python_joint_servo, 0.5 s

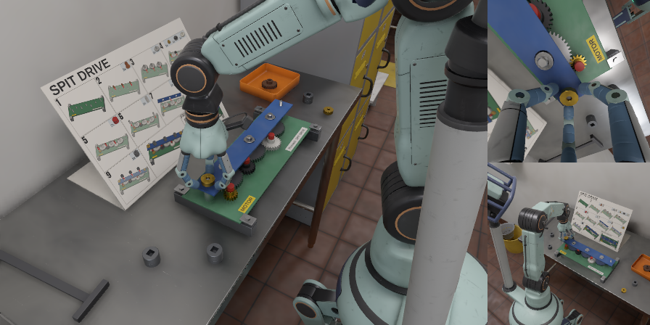R joints -16 -2 117 -4 56 -98, 345 98 956, -1 -1 -100, -44 90 0, 37, tips 0 -27 147, 23 13 146, -23 13 147. Torso joints 164. Base. Camera 9 547 1499, 36 -65 -67, -87 -50 1
arm.servo_j([-0.286, -0.039, 2.034, -0.071, 0.973, -1.707])
arm.gripper.move(0.037)
arm.move_thumb(0.000, -0.027, 0.147)
arm.move_index(0.023, 0.013, 0.146)
arm.move_middle(-0.023, 0.013, 0.147)
torso.move(0.164)
base.move(0.000, 0.000, 0.000)

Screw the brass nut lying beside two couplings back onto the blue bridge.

arm.servo_j([-0.283, -0.040, 2.035, -0.064, 0.970, -2.769])
arm.gripper.move(0.025)
arm.move_thumb(0.000, -0.019, 0.147)
arm.move_index(0.018, 0.010, 0.146)
arm.move_middle(-0.017, 0.010, 0.147)
